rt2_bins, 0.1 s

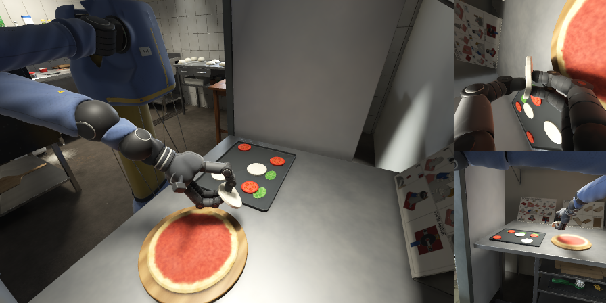R 789 -623 123, 72 29 -64, -59 -23 -77, 5, tips 0 -18 158, 15 10 161, -15 9 161. Base. Camera 946 -1018 516, -31 80 -52, 94 33 -4

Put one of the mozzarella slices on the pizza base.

0 128 110 123 127 133 117 255 128 128 128 128 128 128 128 128 128 128 128 128
